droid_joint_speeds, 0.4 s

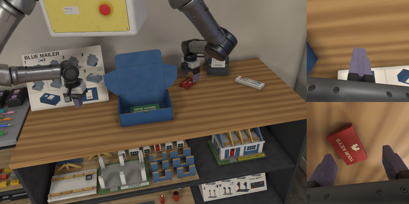R joints 20 33 -48 78 39 -72 -102, 436 -276 65, -1 1 -100, -73 -68 0, 84. L joints -40 37 -36 129 0 -76 50, 60 210 132, 0 0 -100, 0 100 0, 0. Torso joints 708. Base. Camera -866 -370 824, 79 19 -58, 18 -98 -9

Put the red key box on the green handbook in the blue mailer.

[0.12, -0.08, -0.15, -0.15, 0.00, 0.07, -0.42, 0.11, 0.00, 0.00, 0.00, 0.00, 0.00, 0.00, 0.00, 1.00, 0.000, 0.000, 0.000, 0.000]
